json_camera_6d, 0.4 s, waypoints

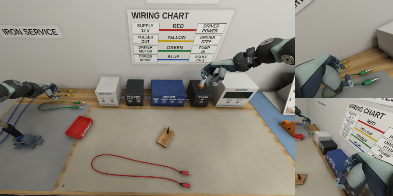R 237 -64 512, -40 77 50, -43 -64 64, 11, tips 14 23 90, 15 56 91, 5 37 63, -9 34 55. L -456 -14 662, 31 53 79, 32 72 -61, 11, tips 14 -22 90, 14 -56 92, 5 -36 62, -9 -34 55. Base. Head 0 45. Camera 570, 0 -70 -71
{"right": {"position": [0.237, -0.064, 0.512], "rotation": [-0.811, -0.034, -0.585, -0.431, -0.641, 0.635], "gripper": 0.011, "thumb": [0.014, 0.023, 0.090], "index": [0.015, 0.056, 0.091], "middle": [0.005, 0.037, 0.063], "ring": [-0.009, 0.034, 0.055]}, "left": {"position": [-0.456, -0.014, 0.662], "rotation": [0.896, -0.441, -0.060, 0.316, 0.725, -0.612], "gripper": 0.011, "thumb": [0.014, -0.022, 0.090], "index": [0.014, -0.056, 0.092], "middle": [0.005, -0.036, 0.062], "ring": [-0.009, -0.034, 0.055]}, "base": [0.000, 0.000, 0.000], "head": [0.000, 0.787]}

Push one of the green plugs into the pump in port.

{"right": {"position": [0.237, -0.064, 0.513], "rotation": [-0.811, -0.034, -0.584, -0.431, -0.640, 0.635], "gripper": 0.011, "thumb": [0.014, 0.022, 0.090], "index": [0.014, 0.055, 0.091], "middle": [0.006, 0.037, 0.062], "ring": [-0.009, 0.034, 0.056]}, "left": {"position": [-0.453, 0.034, 0.699], "rotation": [0.886, -0.463, 0.002, 0.378, 0.721, -0.581], "gripper": 0.011, "thumb": [0.014, -0.022, 0.090], "index": [0.015, -0.056, 0.091], "middle": [0.005, -0.037, 0.062], "ring": [-0.008, -0.034, 0.055]}, "base": [0.000, 0.000, 0.000], "head": [0.001, 0.787]}
